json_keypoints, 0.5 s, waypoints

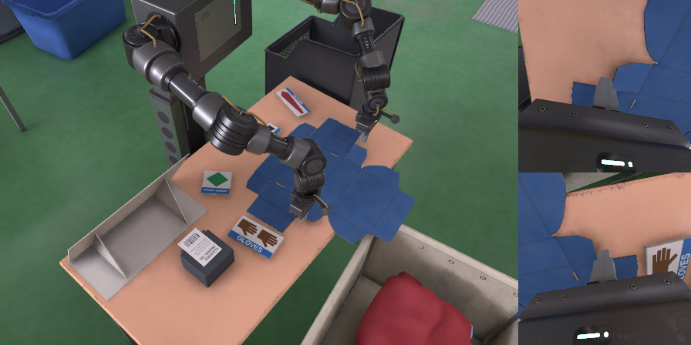R 606 -222 48, 0 0 -100, -2 -100 0, 0. L 613 198 49, 0 0 -100, -2 -100 0, 0. Base. Camera 935 -927 1252, -36 51 -78, 82 57 -1
{"right": {"points": [605.9, -222.1, 168.3, 605.9, -212.1, 48.3, 605.5, -232.1, 48.3]}, "left": {"points": [613.2, 197.5, 169.2, 613.3, 187.6, 49.2, 613.6, 207.6, 49.2]}, "base": [0.0, 0.0, 0.000]}

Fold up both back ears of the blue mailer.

{"right": {"points": [607.5, -214.0, 142.3, 607.2, -203.7, 22.3, 607.1, -223.8, 22.3]}, "left": {"points": [614.7, 189.0, 143.2, 614.7, 178.7, 23.2, 614.7, 198.7, 23.2]}}
